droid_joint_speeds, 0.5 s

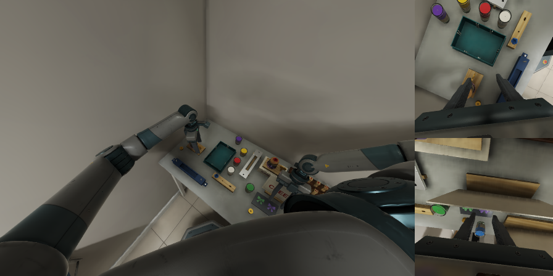R joints 25 85 -84 120 -94 43 -101, 187 -405 69, -26 38 -89, -82 -57 0, 50. L joints 57 2 -73 72 60 -87 -47, 592 -108 124, -5 -13 -99, -93 36 0, 73. Torso joints 919. Base. Camera 127 -26 816, 58 -17 -79, -29 -96 0

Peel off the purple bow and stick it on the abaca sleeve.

[0.00, 0.00, 0.00, 0.00, -0.01, -0.01, 0.00, 0.61, 0.17, -0.16, -0.18, -0.43, -0.03, 0.05, -0.80, 0.43, 0.000, 0.000, 0.000, 0.000]
